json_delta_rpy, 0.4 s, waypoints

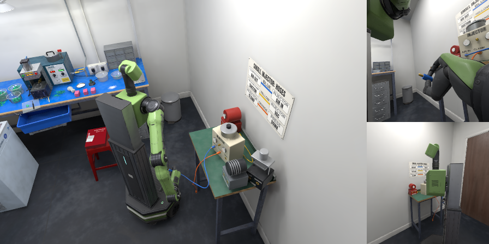R -41 -322 764, 53 74 -42, 74 -15 66, 1, tips 17 35 106, 19 57 108, 6 45 63, -10 43 56. Base. Camera -827 -1073 2131, 61 46 -65, 55 -83 -7

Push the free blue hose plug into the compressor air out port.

{"arm": {"position": {"x": 0.6, "y": -0.1, "z": 105.1}, "rotation": {"roll": -0.1, "pitch": 0.2, "yaw": -0.6}, "grip": 0.00, "thumb": {"thumb_x": 4.0, "thumb_y": 22.7, "thumb_z": -14.9}, "index": {"index_x": 5.4, "index_y": -22.2, "index_z": -15.4}, "middle": {"middle_x": 0.0, "middle_y": -0.3, "middle_z": 0.5}, "ring": {"ring_x": 0.0, "ring_y": -0.3, "ring_z": 0.2}}}
